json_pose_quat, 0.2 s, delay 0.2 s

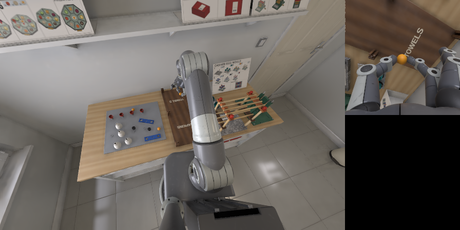R 730 19 162, 0 0 -100, 86 52 0, 23, tips 0 -26 175, 30 97 175, 0 21 178, -30 98 175. Base. Head -5 57. Camera 10 152 923, 54 -4 -84, -8 -100 0
{"arm": {"position": [0.730, 0.019, 0.162], "rotation": [0.002, 0.491, 0.871, 0.001], "gripper": 0.023, "thumb": [0.000, -0.026, 0.175], "index": [0.030, 0.097, 0.175], "middle": [0.000, 0.021, 0.178], "ring": [-0.030, 0.098, 0.175]}, "base": [0.000, 0.000, 0.000], "head": [-0.081, 0.997]}

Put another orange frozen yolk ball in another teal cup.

{"arm": {"position": [0.724, -0.078, 0.157], "rotation": [0.000, 0.503, 0.864, -0.005], "gripper": 0.008, "thumb": [0.000, -0.020, 0.174], "index": [0.030, 0.094, 0.176], "middle": [0.000, 0.012, 0.175], "ring": [-0.030, 0.095, 0.176]}, "head": [-0.080, 0.997]}
